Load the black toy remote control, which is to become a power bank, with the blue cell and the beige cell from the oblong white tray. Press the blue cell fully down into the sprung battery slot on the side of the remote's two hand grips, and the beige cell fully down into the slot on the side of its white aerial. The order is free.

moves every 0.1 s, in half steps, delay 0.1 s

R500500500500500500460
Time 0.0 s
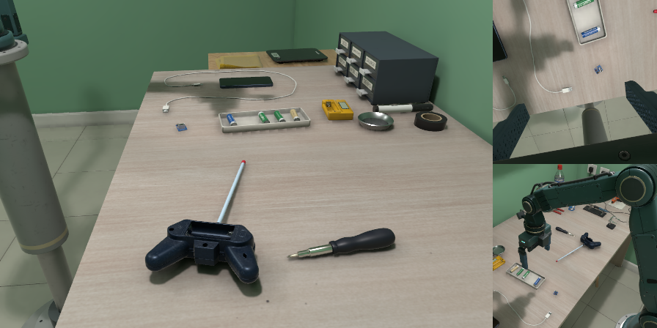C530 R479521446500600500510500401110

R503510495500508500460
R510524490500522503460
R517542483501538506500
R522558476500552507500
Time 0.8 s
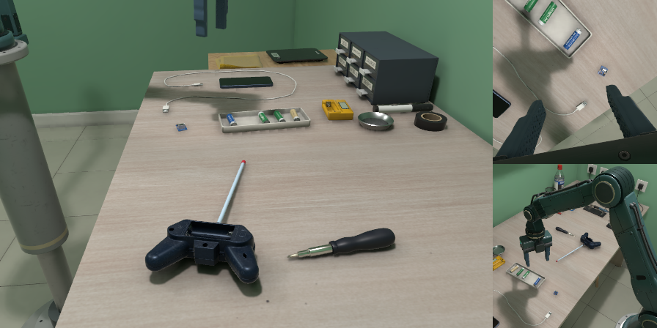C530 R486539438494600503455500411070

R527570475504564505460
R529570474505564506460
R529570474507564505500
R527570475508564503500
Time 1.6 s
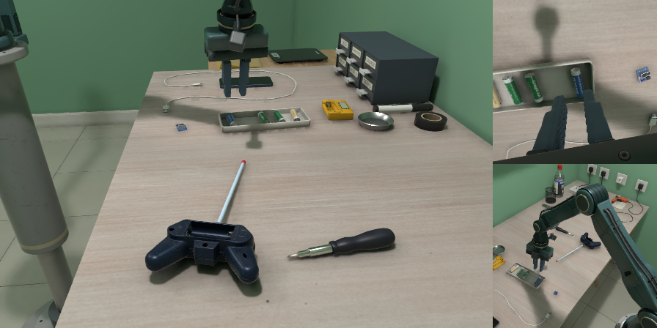C530 R496566429496598517403500475020

R500502500
hold
hold
R499506502
R496514502
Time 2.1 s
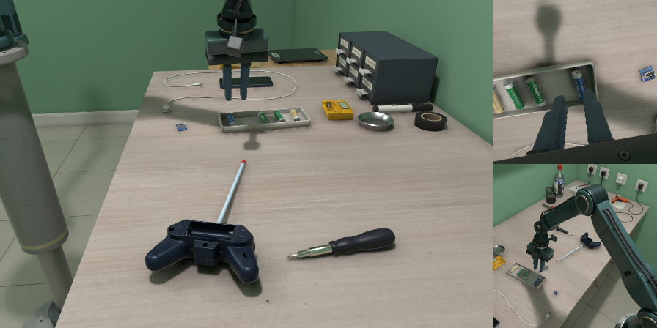C530 R497567429496598517403500477020

R493526503
R493538503500498500500
R495542504
R496538502
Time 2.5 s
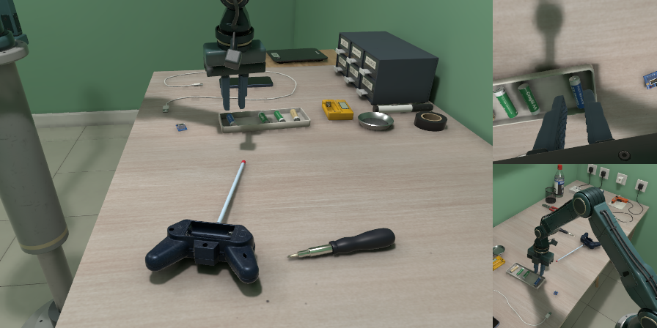C530 R495574429496598517403500476020

R497532500
R500528500
R500524500
R500518500
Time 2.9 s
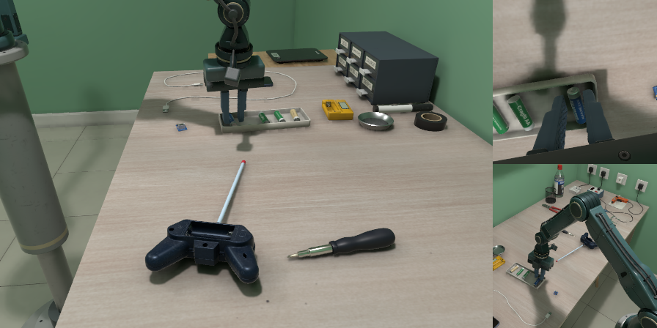C530 R495581430496598517403500476020

R500512500
R500508500
hold
hold
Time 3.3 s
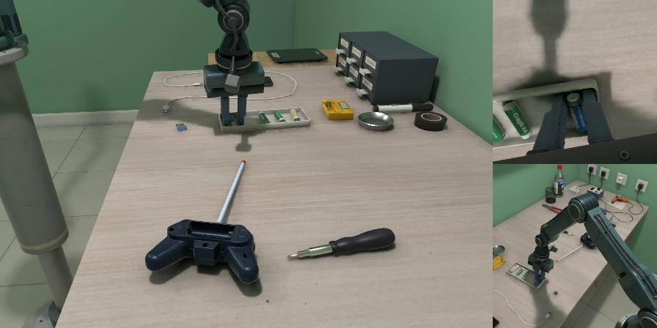C530 R495583430496598517403500476020

R500500500500500500493
hold
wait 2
R500500500500500500495
hold
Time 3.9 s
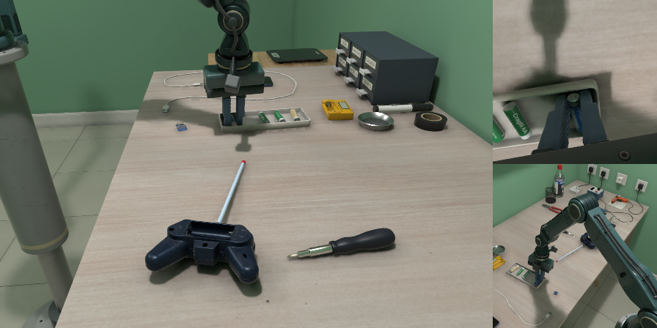C530 R495583430496598517403500476014

R500500500500500500495
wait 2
R501474496500498500500
R500448483497494500500
R497430453493476500500
R493426424487456498500
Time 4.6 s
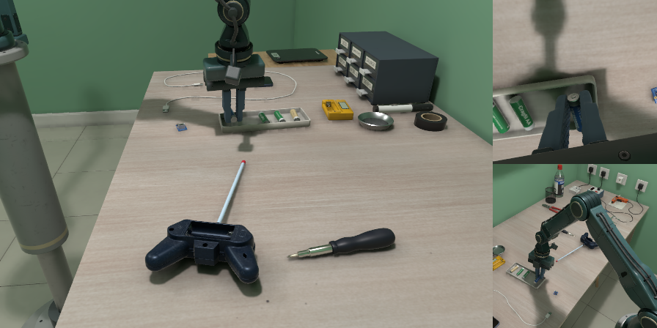C530 R495578428496599516403500474013

R493434399483446496500
R493450387482444494500
R493464379483444493500
R496474379484444491500
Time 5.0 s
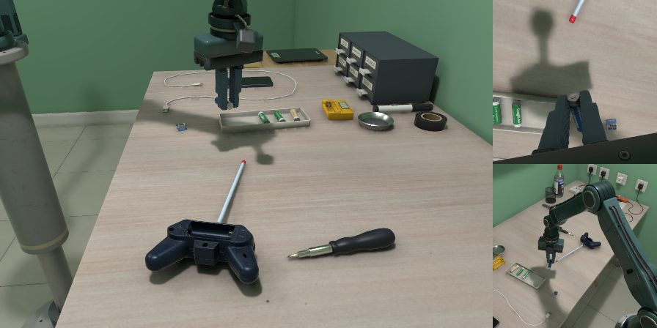C530 R493564408495600504419498441013

R495482376484442491500
R495488376485444490500
R497494377488444486500
R496498382489444485500
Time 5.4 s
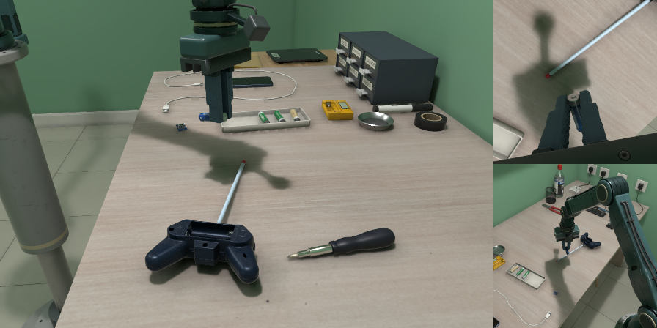C530 R492559378505600492454495412013

R497506404492454487500
R498508434494468491500
R500506466496482495500
hold
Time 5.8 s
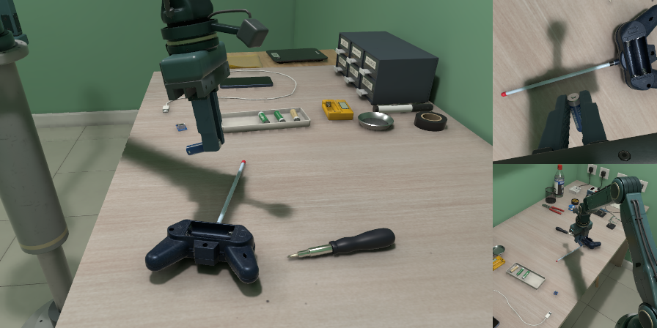C530 R492560360516598490480493402013

hold
R500500500
R500500497
R502502487
R506504475
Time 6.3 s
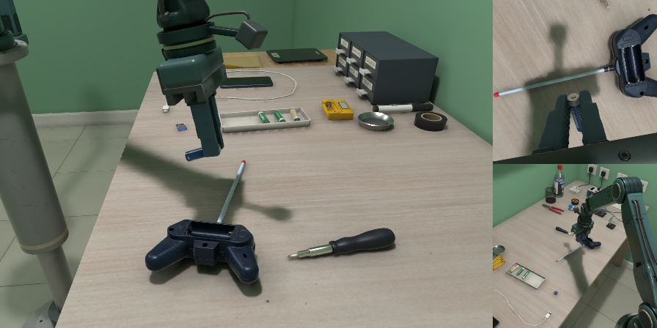C530 R492560359517598489483492402013

R510506458
R512510445
R514512439
R514514439
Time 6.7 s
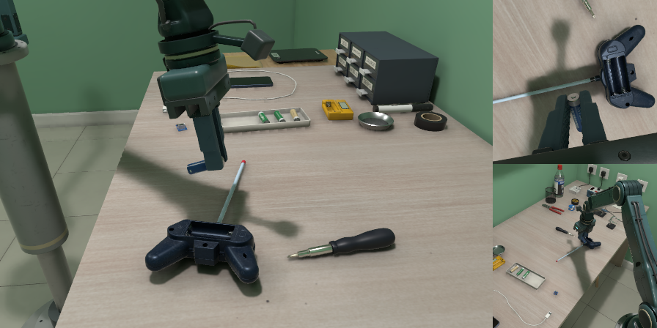C530 R494562350517598490483493402013

R514516439500502503500
R513520443
R511524454500500500500
R509528467
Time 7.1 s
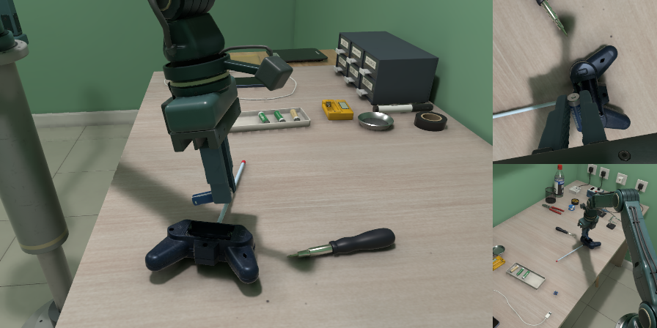C530 R497565337515598490482493402013

R503526482
R500524493
R498518499
R497516500
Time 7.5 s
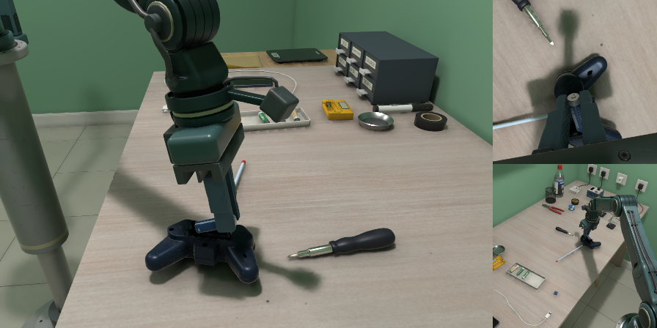C530 R498571333516598490482493402013

R498512499
R498508499
hold
R499502502
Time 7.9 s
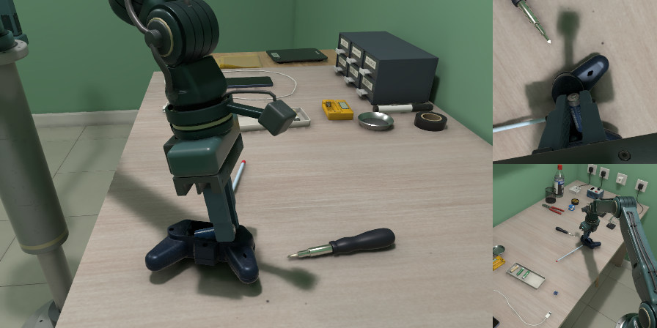C530 R497574333516598490482493402013

hold
hold
R500500500500500500510
R500500500500500500507
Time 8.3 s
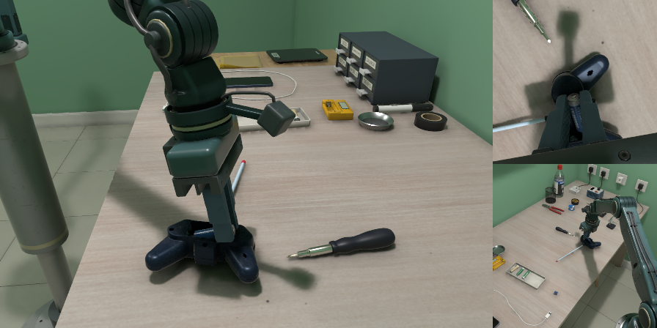C530 R497574333516598490482493402013

hold
hold
hold
hold
hold
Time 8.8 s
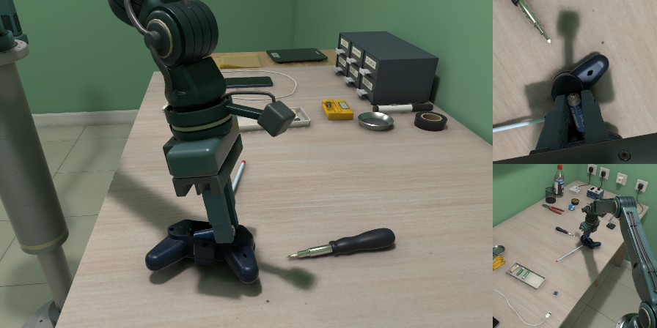C530 R497574333516598490482493402020

R500496500
R500490500
R500486500
R500484500499496502540
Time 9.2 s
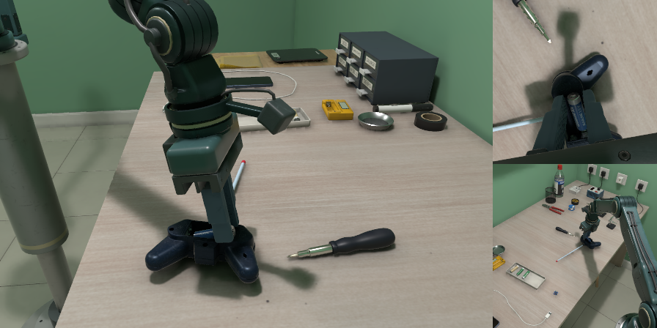C530 R497573333516598490482493402020

R496478499495476504540
R493474500490454507540
R490478500486442510540
R489486502484438508540
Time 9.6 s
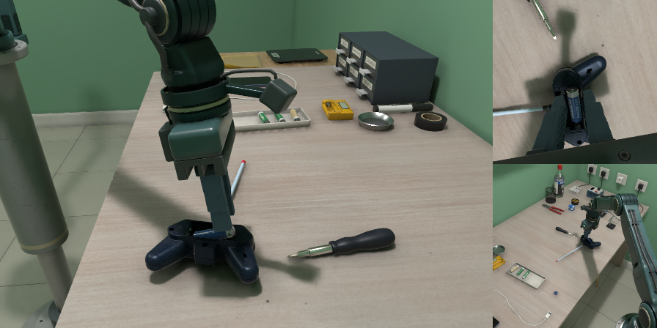C530 R496568333515598489500489401030

R486490500484436506540
R486492500482436504536
R486494500482436502500
R487496501483434500500
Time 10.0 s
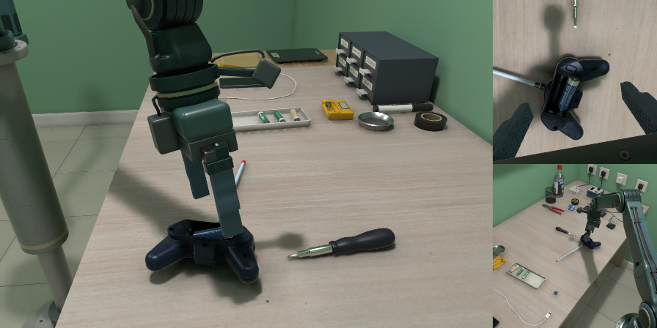C530 R493566333518597483550476417106

R487496501482434497500
R488498503482436494500
R488498503483436493500
R488500503486438492500
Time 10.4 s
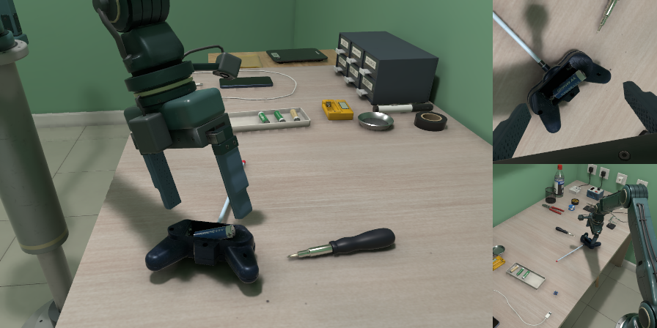C530 R491565333528594481579467449106

R490498503489450492500
R493500503492462494500
R496500502495480497500
hold
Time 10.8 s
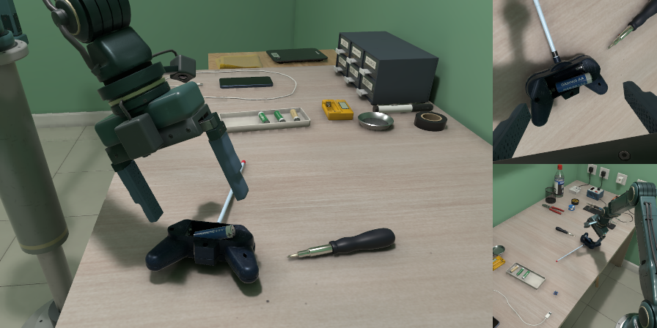C530 R489565334539591486590459485106

hold
hold
R500510500
R500522500
R497532500
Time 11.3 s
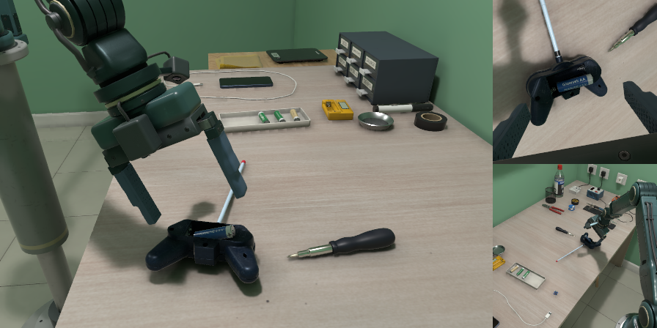C530 R488565334540591486590458487106

R497534500
R497532500
R497528500
R498522499
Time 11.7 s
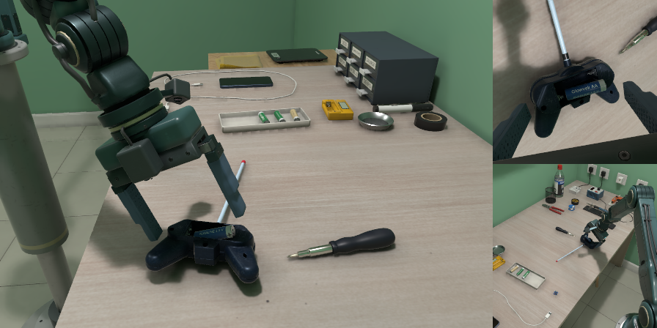C530 R488573334540591486590459487106

R500518500
R500510500
R500504500
R500502500
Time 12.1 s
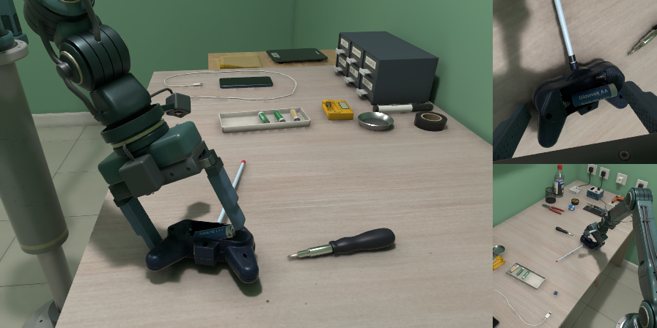C530 R488576334540591486590458487106

R500502500502500501480
hold
hold
hold
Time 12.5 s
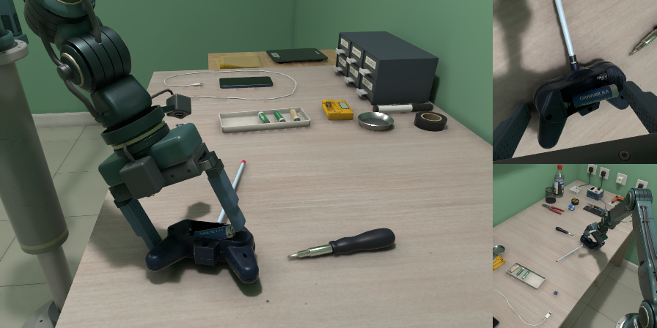C530 R488577334539591487590459487106

hold
hold
hold
hold
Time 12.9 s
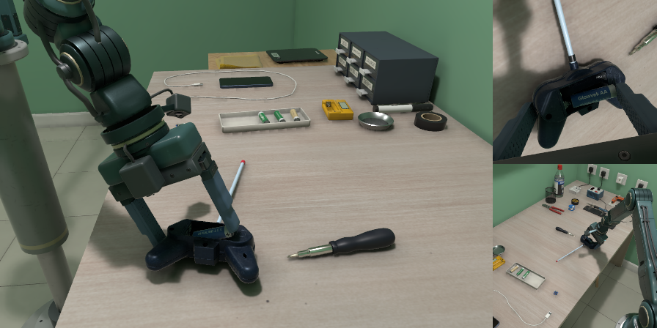C530 R488576334540591487590459487091

R500500500499500502505
hold
hold
R500502500500498500500
hold
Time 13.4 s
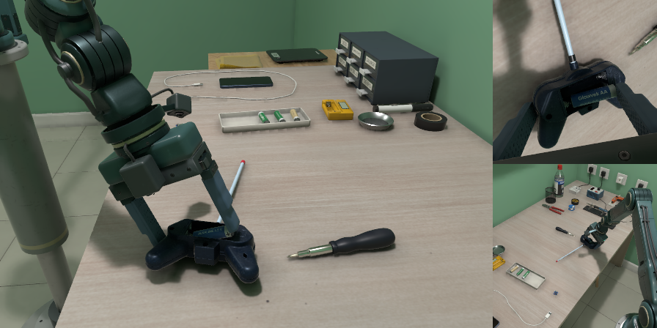C530 R488576334539591486590459487091

hold
hold
hold
hold
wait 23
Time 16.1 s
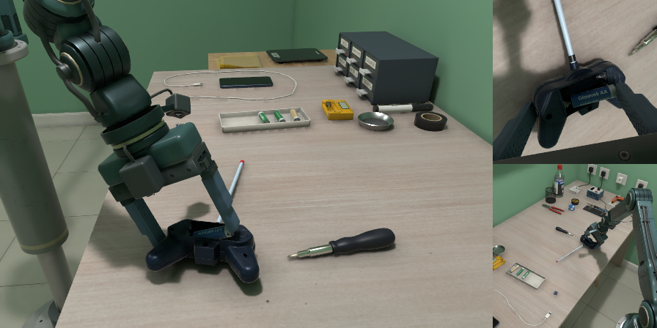C530 R488576334540591487590459488091

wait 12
R499502502500500503490
hold
hold
R498502499
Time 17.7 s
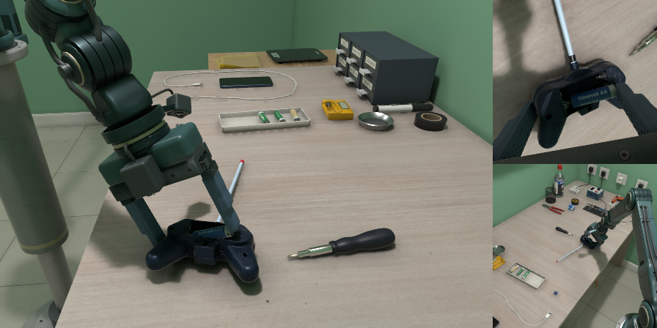C530 R488576334539591487591459488091

hold
hold
hold
hold
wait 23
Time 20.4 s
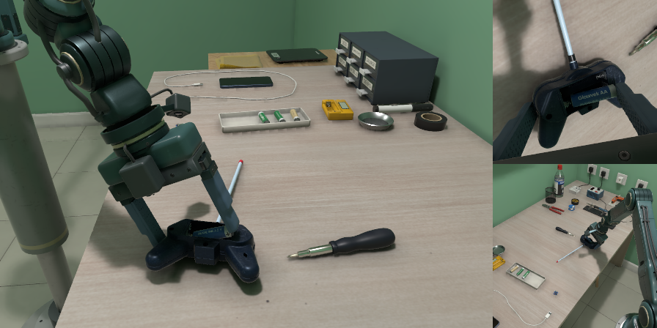C530 R488576334539591487590459488091

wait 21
R500504500499500504510
R500504500501500506504
R500502500500500503500
R500502500498500499500
R500498500500500497500
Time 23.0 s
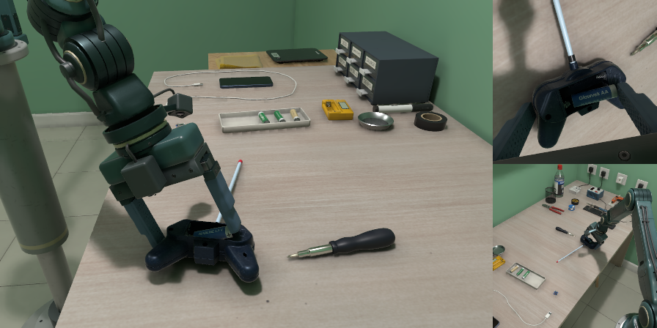C530 R488577334538592487591461487100

R500498500
hold
R500500500500500500495
hold
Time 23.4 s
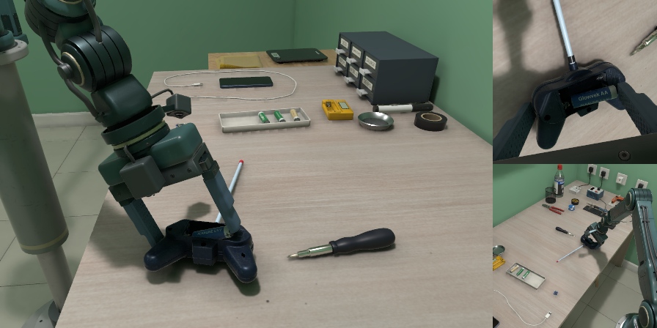C530 R488577334539591487591460488095

R500500500500500500495
hold
hold
hold
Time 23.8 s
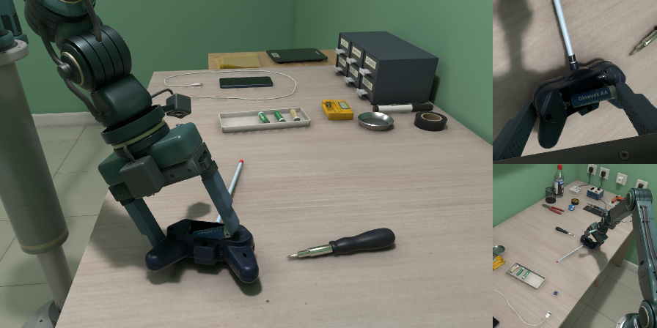C530 R488576334539591487591459488091

R500500500499500502505
hold
hold
R500502500
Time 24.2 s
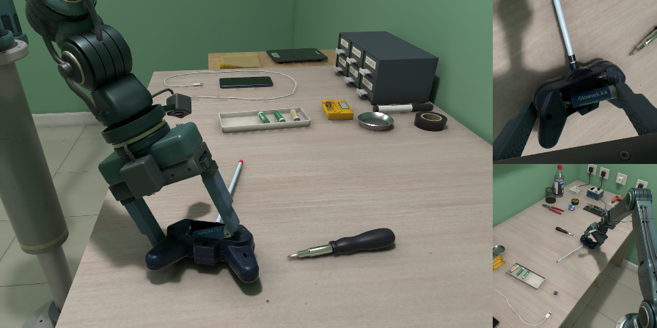C530 R488576334539591486591460488091

hold
hold
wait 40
R500500500500500500490
R500502500502500501500
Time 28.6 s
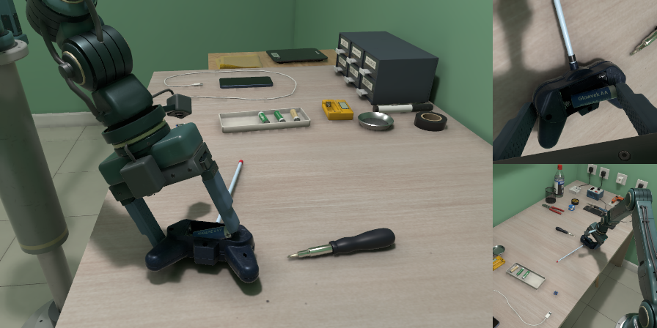C530 R488577334539591486591460488091

R500502500500500503500
hold
hold
hold
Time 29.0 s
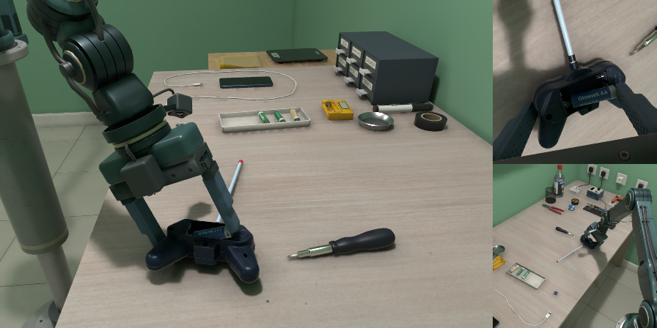C530 R488576334538591486591460488091

hold
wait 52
R499504502502500501510
hold
R500502500500498503500
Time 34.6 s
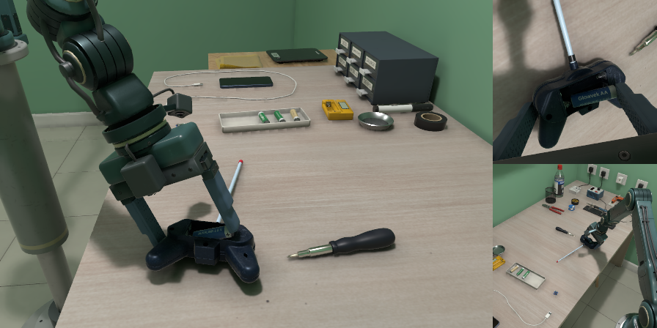C530 R488576334538591487591460488091

R503502500501500506500
R503502500501500506500
R500502500501500506500
R500502500
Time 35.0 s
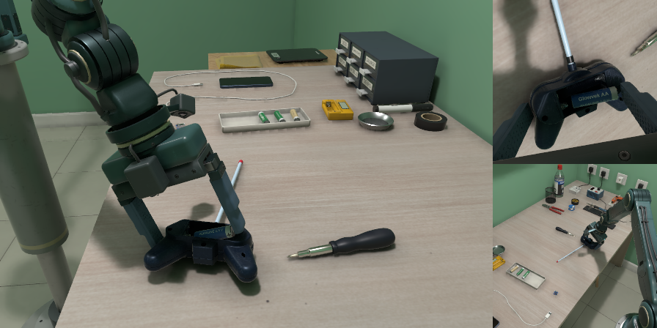C530 R488577334536592487592463488100

hold
hold
hold
R500498500499500502505
hold
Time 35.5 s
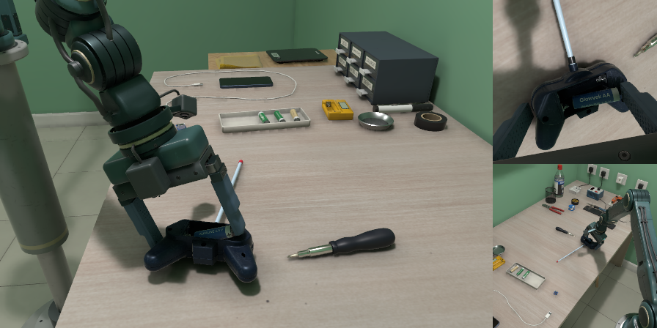C530 R488577334535593488592464488100

R500500500500500500500
hold
R500500500502500501500
R500498500502500504500
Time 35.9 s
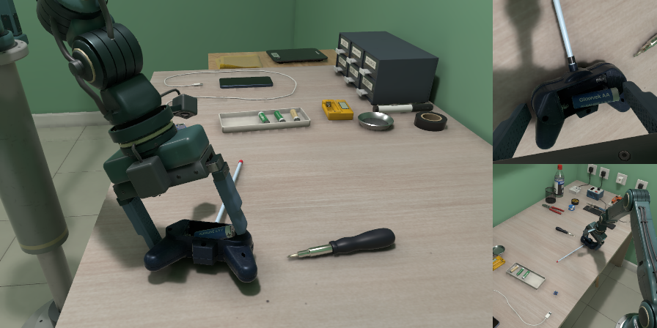C530 R488577334534593487593464488105

R497498500500502507500
R497498500500502510500
R499496502502502511500
R497496500503502510500
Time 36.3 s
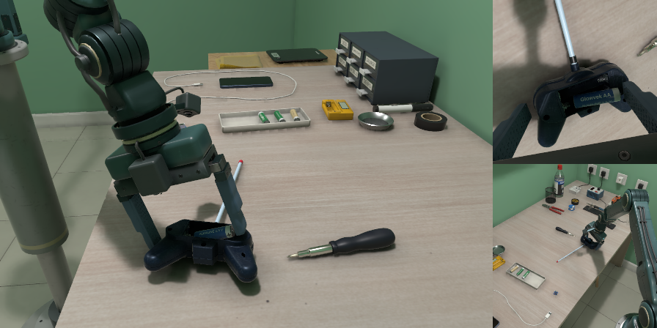C530 R488576334528595488594470486105

hold
hold
R500500500499500502500
R500500500499500502479
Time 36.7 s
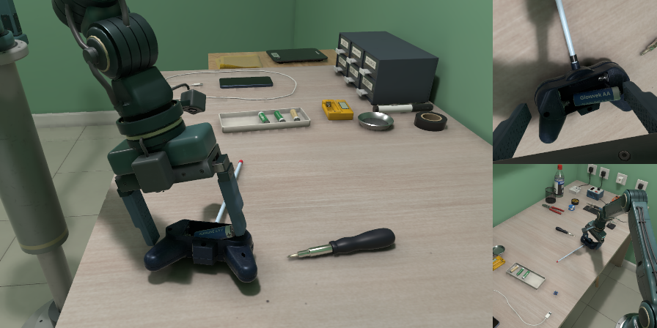C530 R487576334525596489595473485105

hold
hold
hold
hold
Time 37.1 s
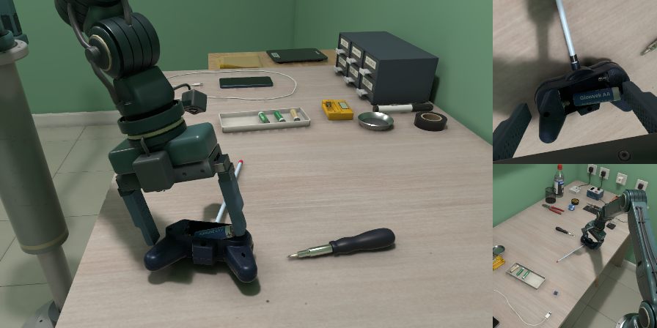C530 R487576334525596488595474486096

hold
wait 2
R499504502502500501490
hold
hold
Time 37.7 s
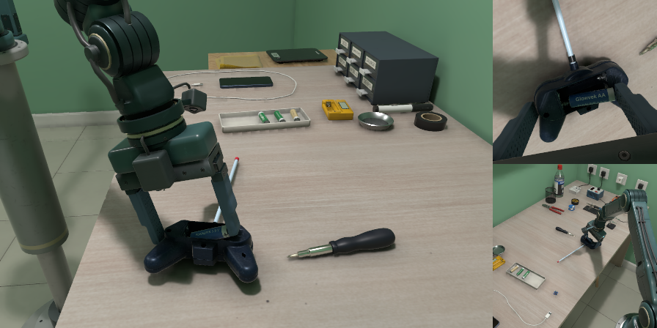C530 R487576334525596488595474486088

R499504502500500500500
hold
hold
hold
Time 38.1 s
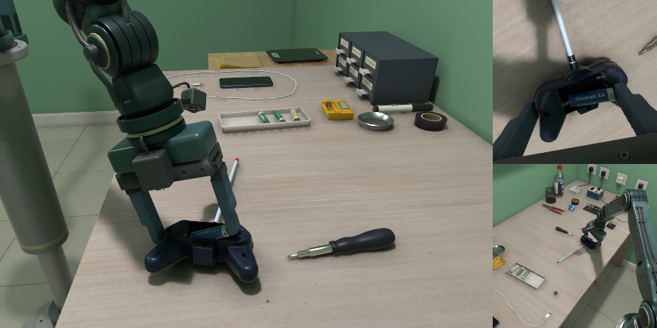C530 R488575334525596488595473486088

hold
hold
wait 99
R499504502502500501507
R500502500500500500500
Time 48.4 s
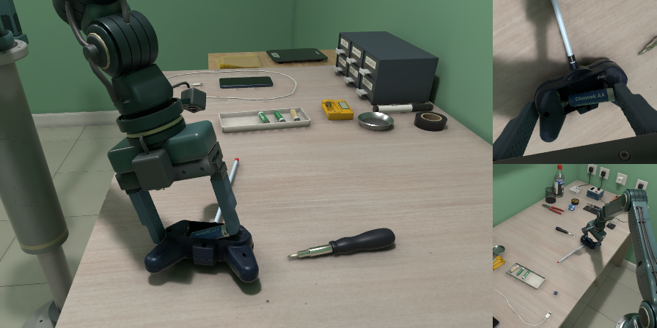C530 R488575334526596488595473486087

hold
R500502500500500500500
R499500502500500497500
R499500502499500494500
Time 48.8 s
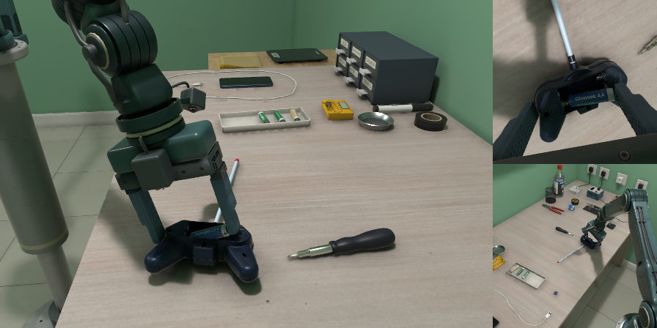C530 R488575334526596488595472486088

R500500500
R500500500500498497500
R500500500501498496500
R500500500501500496500
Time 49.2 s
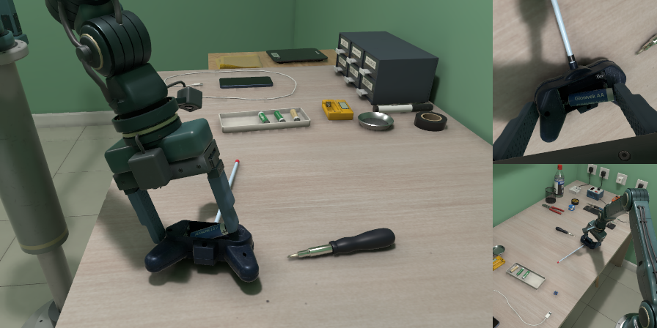C530 R487575334529595488594469486087

R500500500500500497507
hold
hold
hold
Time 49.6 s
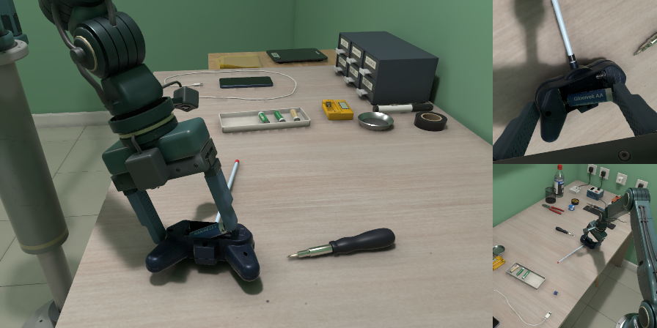C530 R487575334531594488594467487086

hold
R500500500500500500507
hold
R500500500500500500507
hold
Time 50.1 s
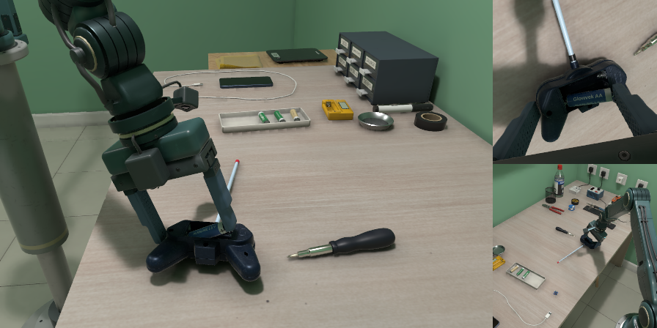C530 R487575334531594488594467487084

hold
R500502500500500503505
R500502500501502506500
R500502500500502507500
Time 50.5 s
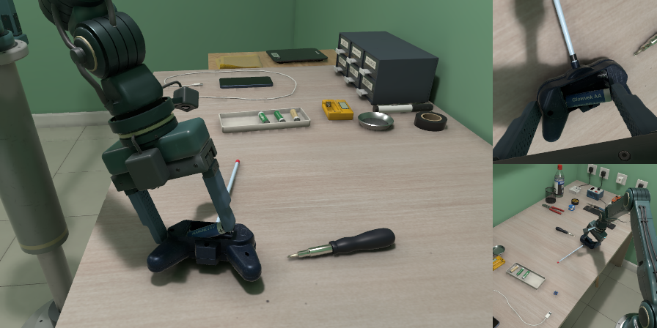C530 R487575334531594488594468487081

R501504498501500508500
R500504500501500508500
R500504500501500508500
R500504500501500508500
